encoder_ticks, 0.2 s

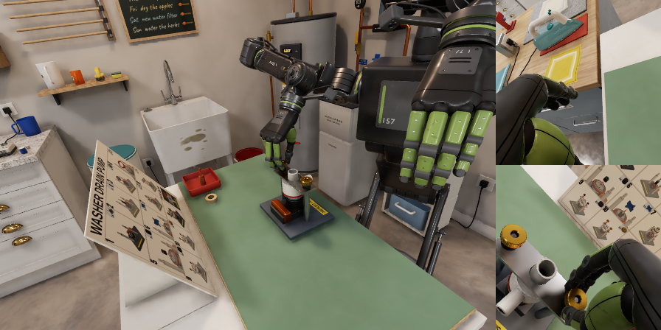R joints 138 57 -125 133 75 -71 85, 418 -216 154, 1 2 -100, 99 -14 1, 16, tips 15 31 124, 24 59 125, 8 64 126, -10 43 56, -22 42 51. L joints 101 24 -59 90 65 -108 56, 527 95 304, 0 0 -100, -100 0 0, 96, tips 15 12 123, 21 -106 124, 4 -106 125, -13 -107 122, -28 -104 102. Torso joints 406. Base. Camera 911 131 496, -62 -61 -49, -64 76 -12
3619,2699,628,3561,2903,1237,3010,16,15,31,124,24,59,125,8,64,126,-10,43,56,-22,42,51,3196,2318,1378,3071,2786,817,2680,96,15,12,123,21,-106,124,4,-106,125,-13,-107,122,-28,-104,102,406,0,0,2048

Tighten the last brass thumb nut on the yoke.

3615,2648,636,3558,2914,1165,3145,1,18,59,112,21,44,119,6,45,117,-10,43,56,-21,41,52,3196,2318,1378,3073,2786,816,2681,96,15,12,123,21,-106,124,4,-106,125,-13,-107,122,-28,-104,102,405,0,0,2048
